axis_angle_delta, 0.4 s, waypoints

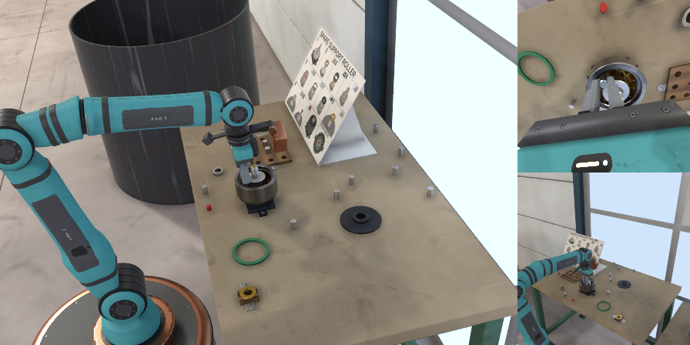R 475 16 108, 0 0 -100, 0 100 0, 14. Base. Camera 344 -1288 1063, 11 80 -59, 98 -20 -10

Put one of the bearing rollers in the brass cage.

position: 0.0 0.0 -0.4; rotation: 0.06 -1.00 -0.01 0.1; gripper: 0.0
base: 0.0 0.0 0.0
